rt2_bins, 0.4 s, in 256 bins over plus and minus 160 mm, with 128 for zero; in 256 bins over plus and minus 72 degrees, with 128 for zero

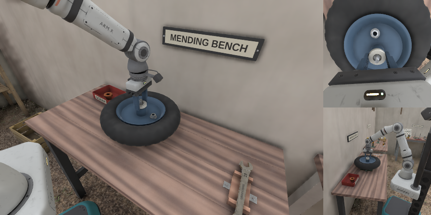R 556 58 144, 3 0 -100, -89 -46 -3, 48. Base. Camera 302 -420 507, 50 65 -58, 81 -58 4

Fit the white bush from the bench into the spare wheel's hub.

0 127 128 134 128 128 128 168 128 128 128
